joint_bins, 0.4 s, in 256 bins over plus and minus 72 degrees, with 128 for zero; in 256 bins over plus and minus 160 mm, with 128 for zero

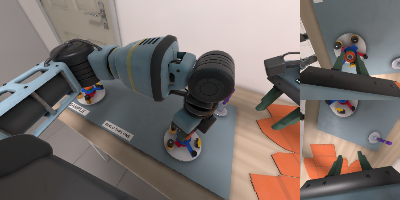R joints 135 40 -83 105 -78 102 -51, 495 -181 166, 1 0 -100, 89 46 1, 46. L joints 123 14 -83 107 91 -97 -24, 422 -4 76, 0 0 -100, 88 -47 0, 33. Torso joints 313. Base. Head 22 47. Camera 217 30 413, 63 26 -73, 38 -93 0

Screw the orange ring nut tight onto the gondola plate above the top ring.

128 128 128 128 128 128 128 107 127 128 129 128 128 127 47 50 128 128 128 128 128 128
